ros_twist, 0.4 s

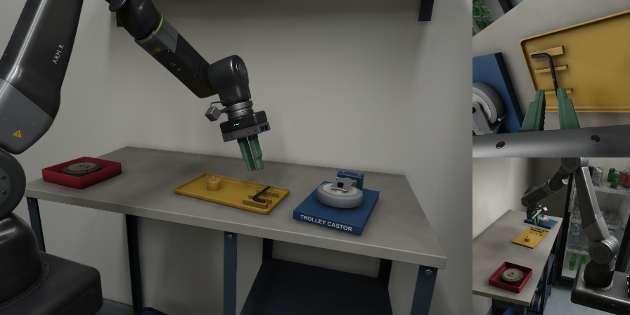R 507 -294 86, -5 -34 -94, 25 91 -34, 15. Base. Camera -221 -540 324, 89 36 -27, 38 -92 2

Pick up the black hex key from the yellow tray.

twist: {linear: {x: 0.000, y: 0.008, z: -0.063}, angular: {x: -0.01, y: 0.09, z: 0.30}}
gripper: {position: 0.015}
cmd_vel: {linear: {x: 0.000, y: 0.000}, angular: {z: 0.000}}
